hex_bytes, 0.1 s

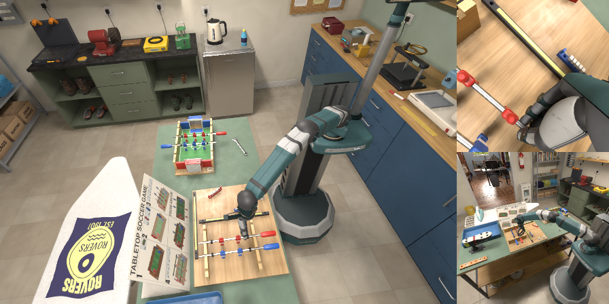R 26 980 408, 7 80 -60, -10 60 79, 5, tips 15 36 124, 21 54 125, 5 58 125. Base. Camera 1053, -3 74 68, 100 4 0

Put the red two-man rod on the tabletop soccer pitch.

7FE7E57D7800800800FFF8008008008008008007FE7EF7F7800800800
